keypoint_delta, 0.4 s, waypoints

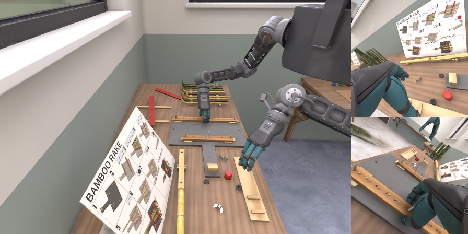R 163 635 984, -1 100 -1, 0 -1 -100, 27, tips 16 26 124, 23 68 125, 6 67 125, -11 43 56. L 261 489 528, 0 100 0, 79 0 62, 96, tips 15 12 123, 21 -106 124, 4 -106 125, -13 -107 122. Base. Camera 650, 0 54 84, 100 0 0

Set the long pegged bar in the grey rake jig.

R500500500500500510500500490t500494500i499506500m500506500r500500500 L500500500
